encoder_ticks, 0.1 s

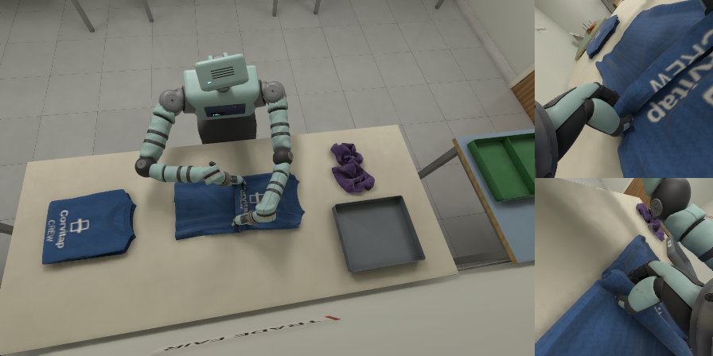R joints 84 46 -59 109 108 -73 6, 476 10 13, 0 0 -100, 0 100 0, 4, tips 14 35 100, 17 51 103, 3 53 103. L joints 87 19 -27 47 108 -103 -26, 662 10 13, 0 0 -100, 1 100 0, 7, tips 14 -35 100, 18 -53 103, 4 -55 102. Torso joints 115. Base. Camera 957 3 1202, -38 12 -92, 16 99 6
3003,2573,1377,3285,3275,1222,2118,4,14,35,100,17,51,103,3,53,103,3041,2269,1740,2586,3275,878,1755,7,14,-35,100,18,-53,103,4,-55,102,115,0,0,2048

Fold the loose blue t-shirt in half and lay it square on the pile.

3004,2569,1375,3282,3273,1221,2119,0,16,53,91,17,35,97,4,46,101,3039,2270,1740,2587,3275,877,1754,0,16,-54,91,17,-35,97,4,-46,101,115,0,0,2048
